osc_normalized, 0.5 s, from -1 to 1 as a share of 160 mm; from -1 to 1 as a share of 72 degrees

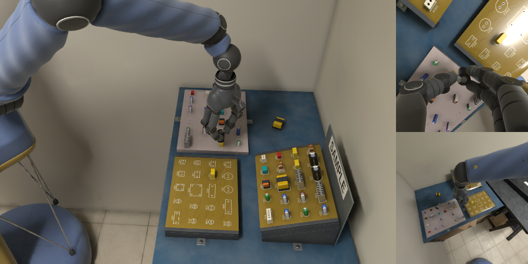R 535 -700 100, -1 0 -100, -97 23 1, 15, tips 0 -19 177, 15 18 178, -15 18 178. Base. Camera -195 -1270 928, 55 50 -67, 68 -73 0

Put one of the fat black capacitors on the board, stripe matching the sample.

[-0.322, -0.414, -0.038, 0.000, 0.010, 0.542, 0.99, 0.000, 0.000, 0.000, 0.000, 0.000, 0.000, 0.000, 0.000, 0.000, 0.000, 0.000, 0.000]
